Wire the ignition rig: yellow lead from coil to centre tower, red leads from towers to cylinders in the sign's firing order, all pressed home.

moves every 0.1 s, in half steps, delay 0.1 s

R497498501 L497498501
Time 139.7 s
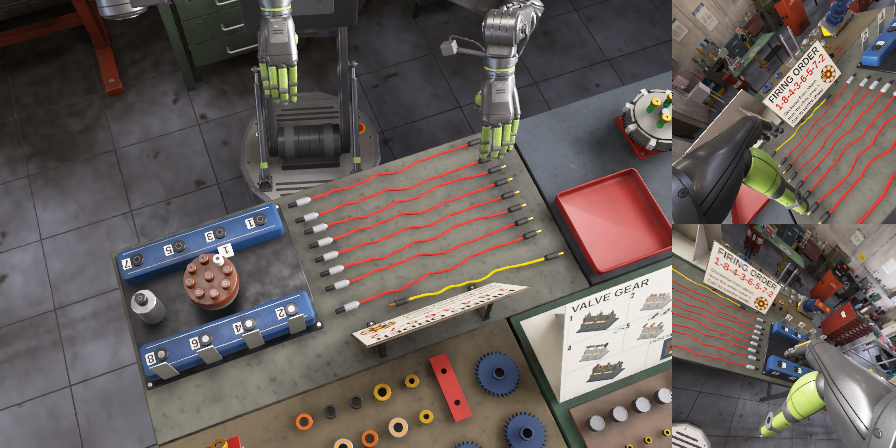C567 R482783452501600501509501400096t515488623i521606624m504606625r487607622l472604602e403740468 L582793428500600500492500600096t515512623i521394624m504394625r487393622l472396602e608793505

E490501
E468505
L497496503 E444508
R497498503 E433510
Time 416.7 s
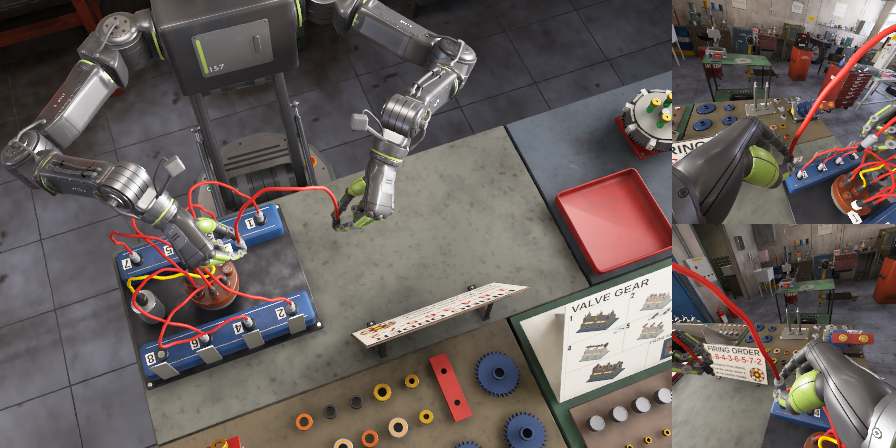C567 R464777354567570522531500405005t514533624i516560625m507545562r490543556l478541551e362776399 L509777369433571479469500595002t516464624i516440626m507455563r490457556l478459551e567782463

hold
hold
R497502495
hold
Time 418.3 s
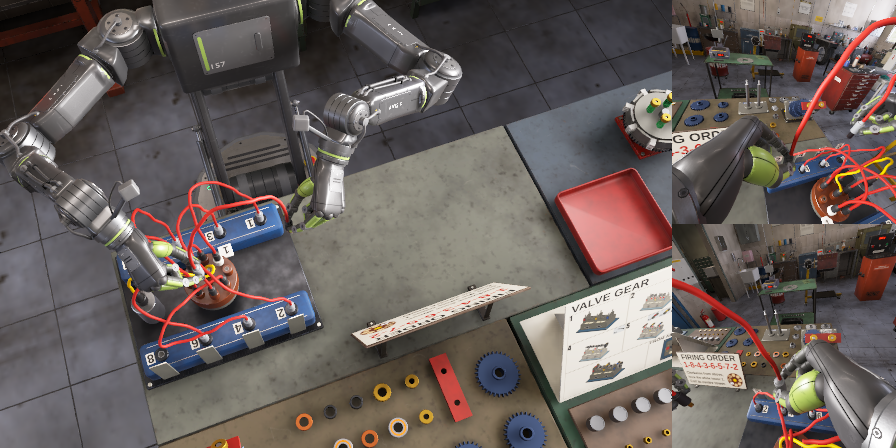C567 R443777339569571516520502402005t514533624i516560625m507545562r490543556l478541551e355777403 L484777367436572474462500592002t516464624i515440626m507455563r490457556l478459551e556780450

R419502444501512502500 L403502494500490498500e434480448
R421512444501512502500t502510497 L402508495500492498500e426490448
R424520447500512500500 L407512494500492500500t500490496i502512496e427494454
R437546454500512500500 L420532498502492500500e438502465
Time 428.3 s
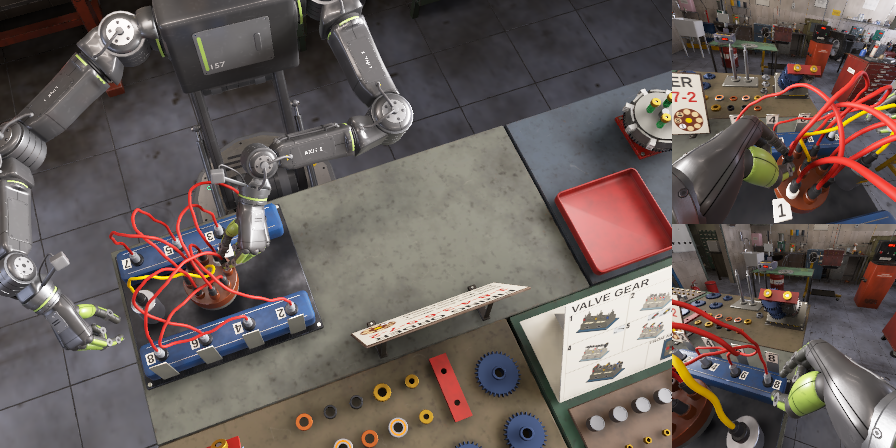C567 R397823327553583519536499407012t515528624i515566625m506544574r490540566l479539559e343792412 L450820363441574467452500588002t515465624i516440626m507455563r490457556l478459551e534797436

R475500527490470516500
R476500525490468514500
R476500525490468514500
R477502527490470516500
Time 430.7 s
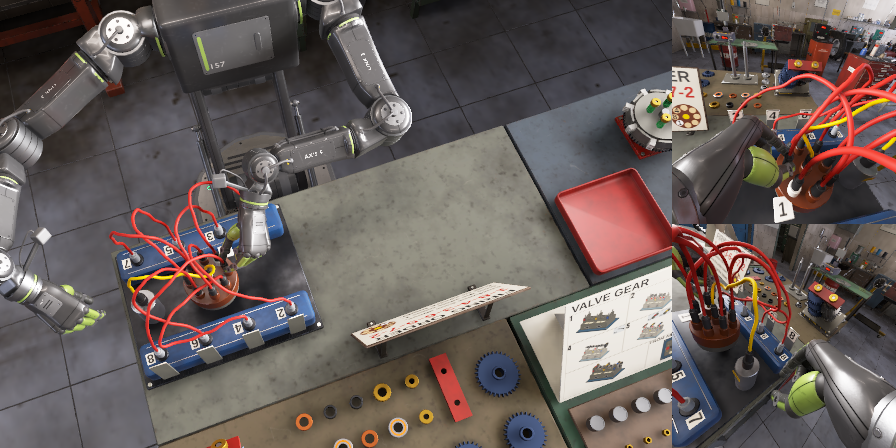C567 R385825337521595523575500434012t515528624i515566625m506544574r490540566l479539559e342790413 L450824363441574467452500588002t516464624i516440626m507455563r490457556l478459551e534800437

hold
hold
Li502512496
L501500504t501485495i503516494
L501504504t501483494i503518493
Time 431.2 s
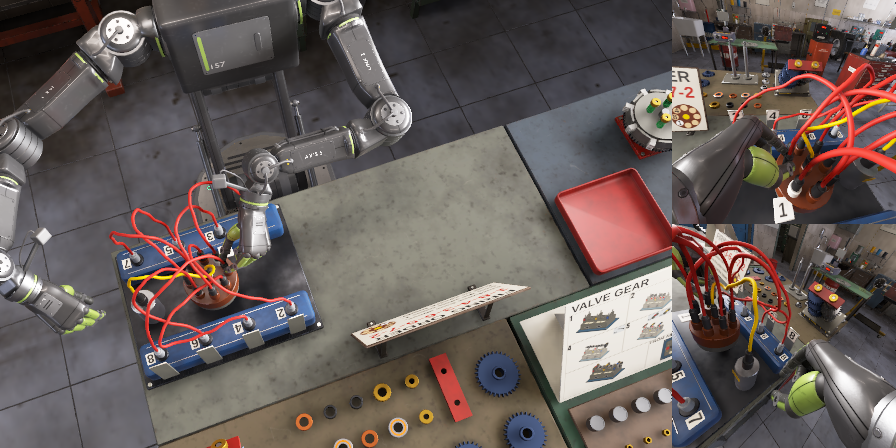C567 R385825337521595523575500434012t515528624i515566625m506544574r490540566l479539559e342790413 L450824363441574467452500587002t516464624i515440626m507455563r490457556l478459551e534800437

L503512507t501482494
L502522509t502479492i504521492
L501528513t502475490i505525490
L498526516t502472487i504528487
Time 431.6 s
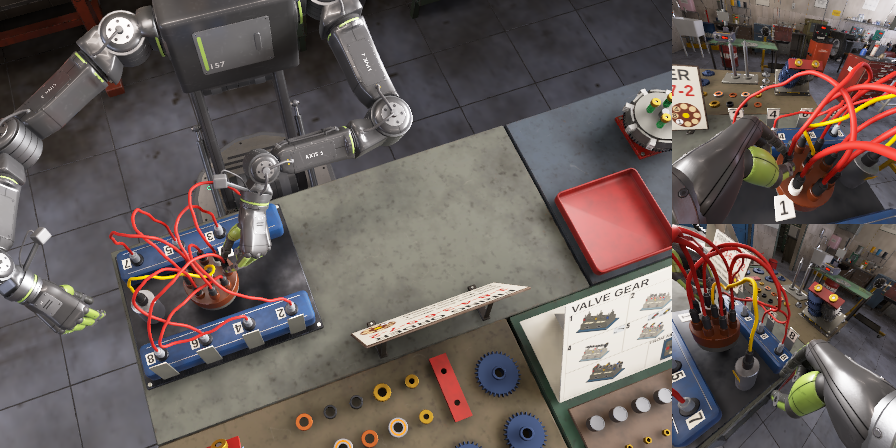C567 R385825337521595523575500434012t515528624i515566625m506544574r490540566l479539559e342790413 L450826363441573467452501588001t516464624i517440626m507455563r490457556l478459551e534801438

L498526510t502469485i503532484e496508501
L496528501t503468483i507537480e491502496
R500498502 L499526498t503467483i506538479e492506498
L506520499e498506501
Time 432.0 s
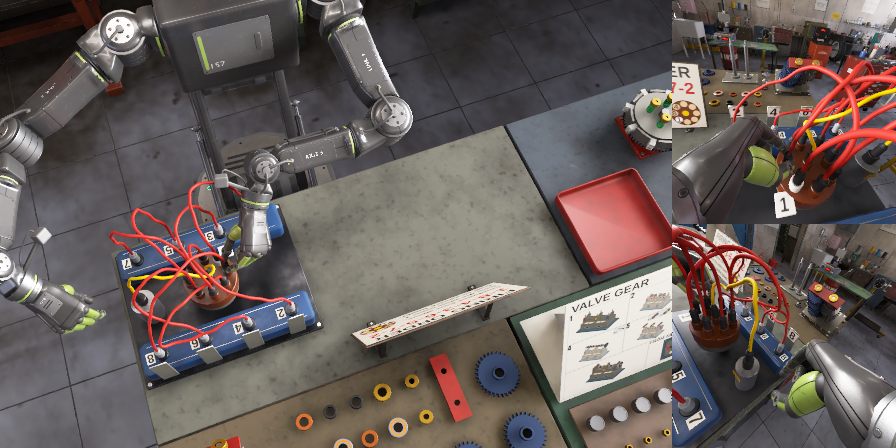C567 R385825337521595523575500434012t515528624i515566625m506544574r490540566l479539559e342790413 L450828364441573466451502587000t517462623i517439626m507455563r490457556l478459551e534802438

L510522502
L510520509
L507520512
L502520511
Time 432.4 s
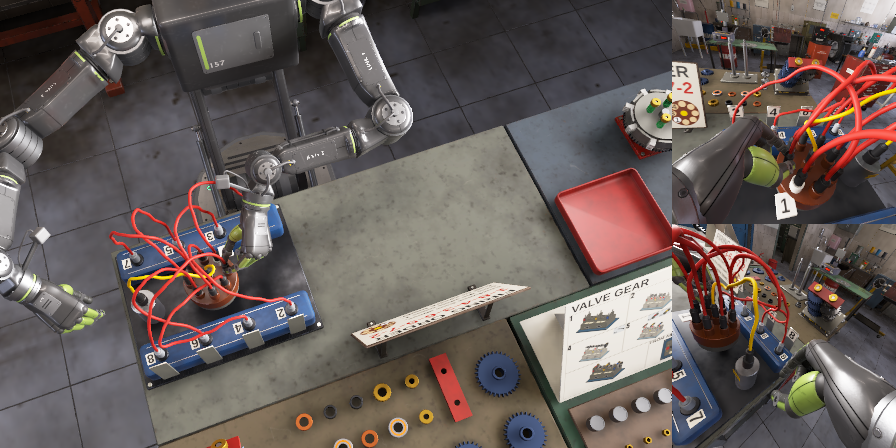C567 R384825338521595523575500434012t515528624i515566625m506544574r490540566l479539559e342790413 L450828364440572466452501588000t517462624i517440626m507455563r490457556l478459551e535802439

L498512508
L500500502
L500494500
hold
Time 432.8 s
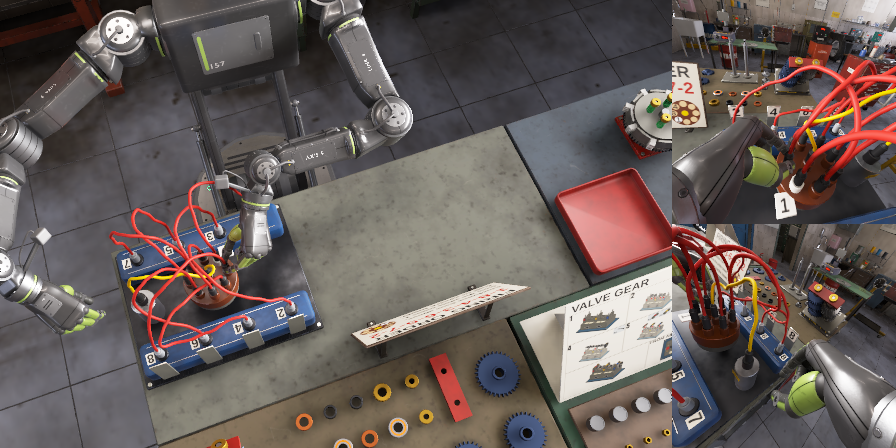C567 R385825337521595523575500434012t515528624i515566625m506544574r490540566l479539559e342790413 L450828364440573466452501588000t517462624i517440626m507455563r490457556l478459551e535802438

hold
Lt504473487i506531485
L501498502t503480492i504524490m500499499r500499499l500499499
Lt501490497i502513496
Lt500499500i501500500m500500501r500501500l500500501
Lt500501500i501498500m500501501r500501501l500501501
Lt500503500i500496500
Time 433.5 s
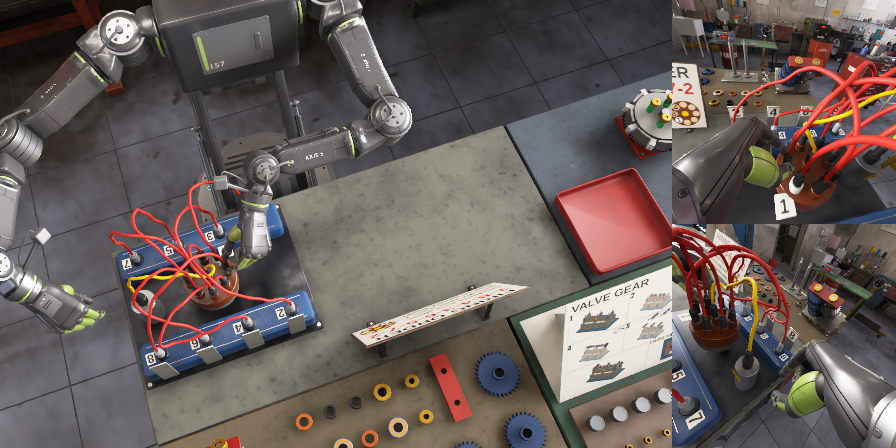C567 R384825337521595523575500434012t515528624i515566625m506544574r490540566l479539559e342790413 L450827363441574467452500588002t515464624i516439626m507455562r490457555l478458550e534801438

Lt500506499i499495499m500500502r500501502l501501502
Lt500507500m500500504r500501504l501501504
Lt500505500i499499499m500501504l501501503
Lt500502501i500501500m500501507r500501506l501501505
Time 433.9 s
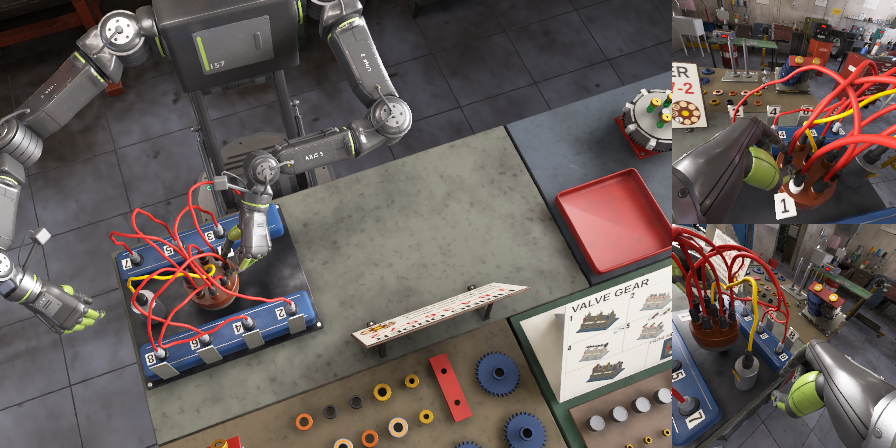C567 R384825337521595523575500434012t515528624i515566625m506544574r490540566l479539559e342790413 L450828364441574467452500588010t515469624i515434625m507455565r490458558l478459552e534801438

Ll500500503
L499494504t500502501r500501505l500500503
R480498514502508499500 L519484515m499500502r500500502l500500502
R445498532505522495500 L556470534m499500502r500500502e552484525
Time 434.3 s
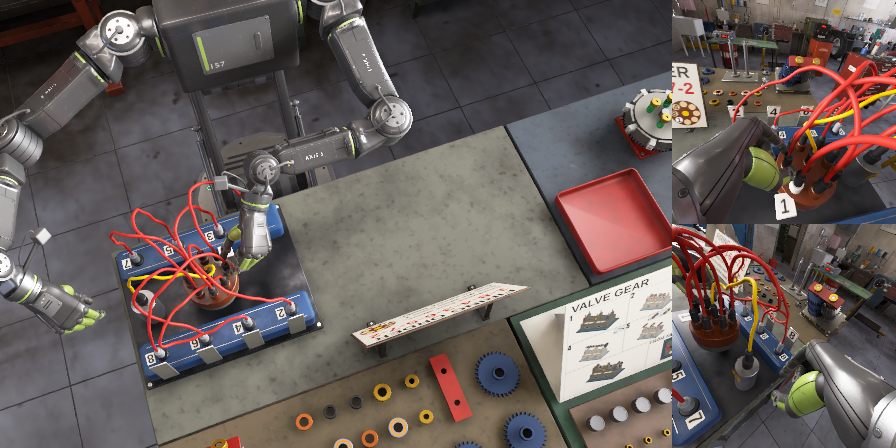C567 R384825337521595523575500434012t515528624i515566625m506544574r490540566l479539559e342790413 L450827363441574467452500587010t515470624i515435625m507457571r490459564l478460557e534801438

R426498544506530493500 L588470545500502500500t500501500m500500502l500500501e584478546
R428496543506528493500 L599484550500508500500m500500502l500500501e594484565
R452496530503520495500 L604496547498514501500t500499500e596488582
R481498512 L608506540499520504500
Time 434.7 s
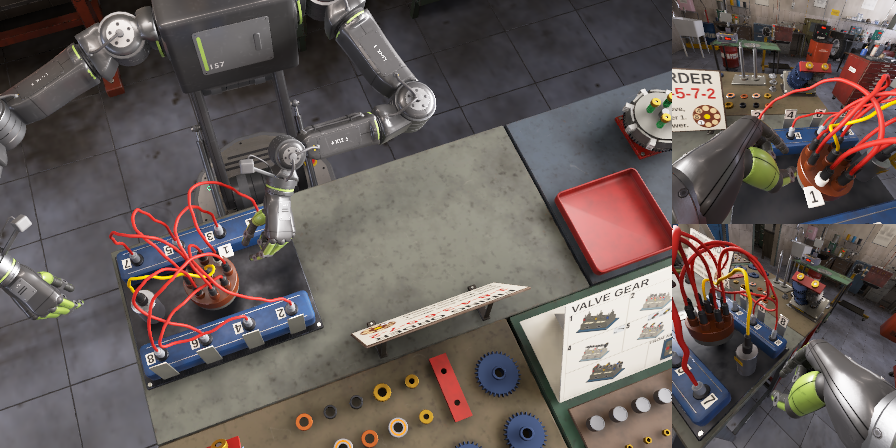C567 R371825344529593522562500421012t515528624i515566625m506544574r490540566l479539559e331788425 L465823372440574468454500589011t515472625i516435625m506457573r490459566l478460559e550798447

L607508535500524502500l501501501
L605508533500526502500
L593506532499524504500
L579504529497520503500
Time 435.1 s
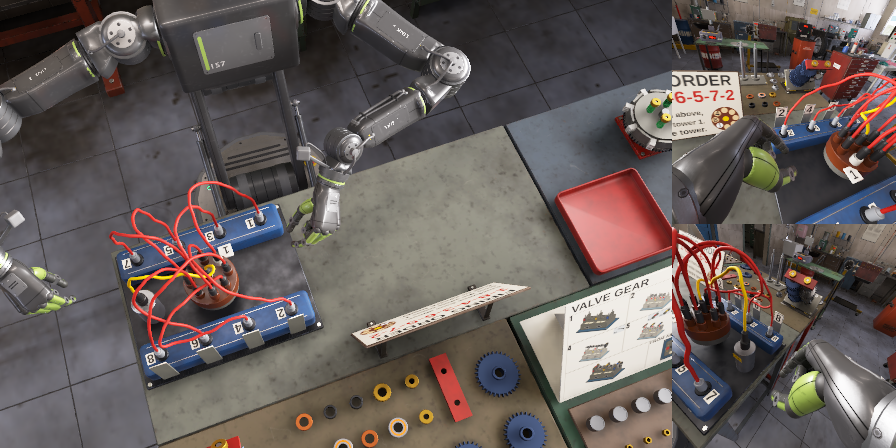C567 R369825345530593522559500419012t515528624i515566625m506544574r490540566l479539559e329787427 L488824380434572479469500595010t515471625i516435625m506457574r490459566l479461560e567794468

L553502521498514501500e521474540
L524500510
hold
hold
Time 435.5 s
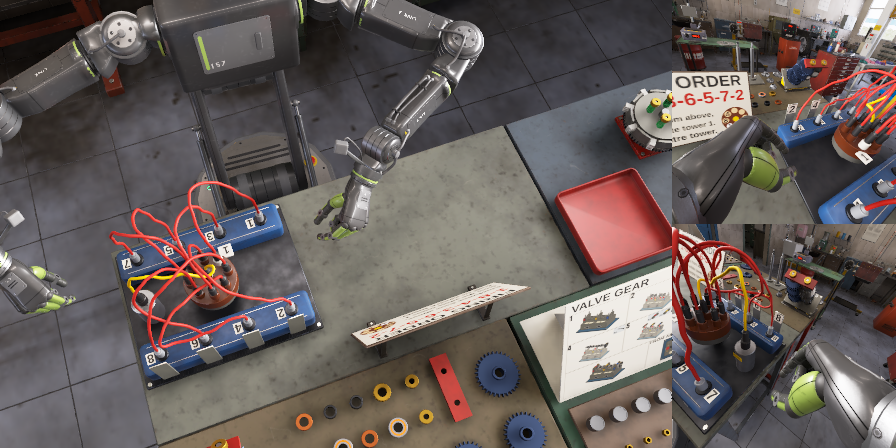C567 R368825346530593522559500419012t515528624i515566625m506544574r490540566l479539559e329787427 L499825384431570485479500598010t515471625i516435625m506457574r490459566l479461560e573789478

hold
L501498504
hold
R501496504 L501500506
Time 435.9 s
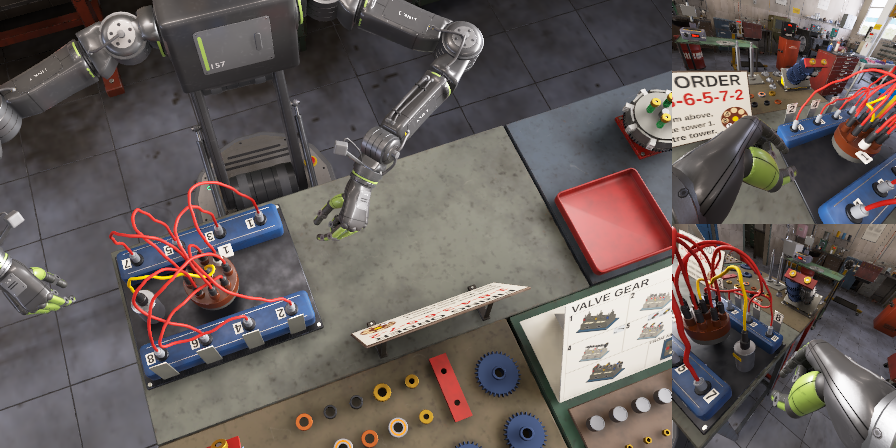C567 R369825346530593522559500419012t515528624i515566625m506544574r490540566l479539559e329787427 L499825384431571485479500598010t515471625i516435625m506457574r490459566l479461560e573789478

hold
hold
hold
hold
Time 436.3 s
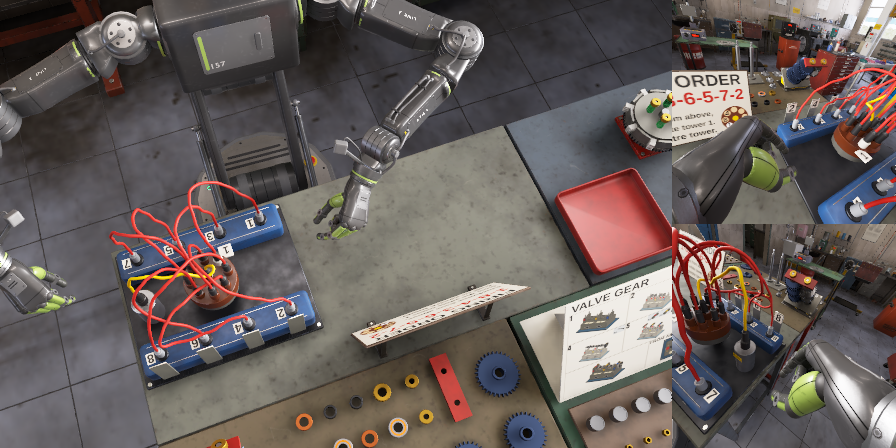C567 R368825346530593522559500419012t515528624i515566625m506544574r490540566l479539559e329787427 L499825384431571485479500598010t515471625i516435625m506457574r490459566l479461560e573789478

hold
hold
hold
hold
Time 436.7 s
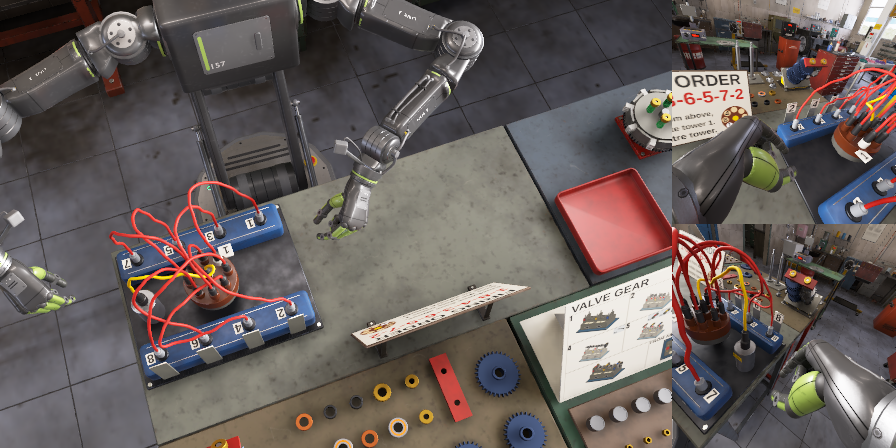C567 R368825346530593522559500419012t515528624i515566625m506544574r490540566l479539559e329787427 L499825384431571485479500598010t515471625i516435625m506457574r490459566l479461560e573789478

hold
hold
hold
hold
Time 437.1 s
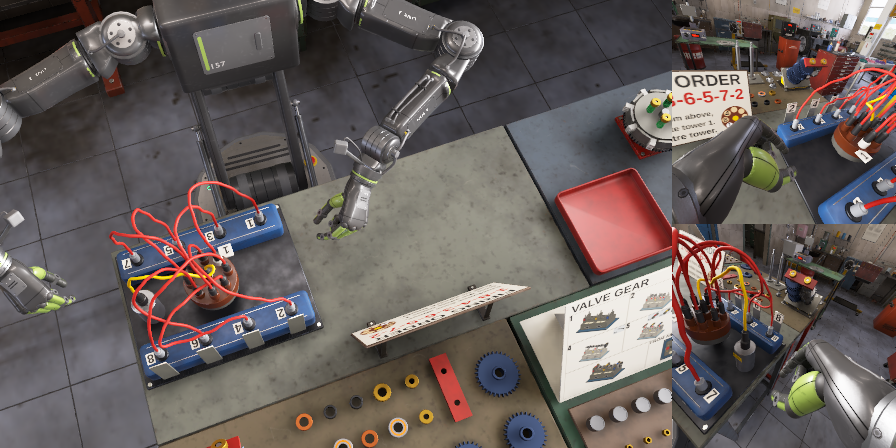C567 R368825346530593522559500419012t515528624i515566625m506544574r490540566l479539559e329787427 L499825384431571485479500598010t515471625i516435625m506457574r490459566l479461560e573789478

done
